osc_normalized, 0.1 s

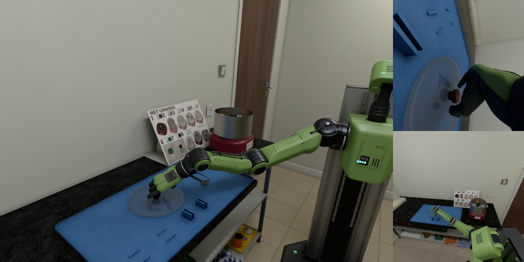R 575 -704 41, -21 -64 -74, 95 -31 0, 33, tips 15 13 124, 15 80 126, 6 43 74, -10 40 66. Base. Camera 1203 -212 569, -84 -44 -33, -47 88 3

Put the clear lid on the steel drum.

[0.000, 0.000, 0.000, 0.000, 0.000, 0.000, 0.31, 0.000, 0.000, 0.000, 0.000, 0.000, 0.000, 0.000, 0.000, 0.000, 0.000, 0.000, 0.000, 0.000, 0.000, 0.000]
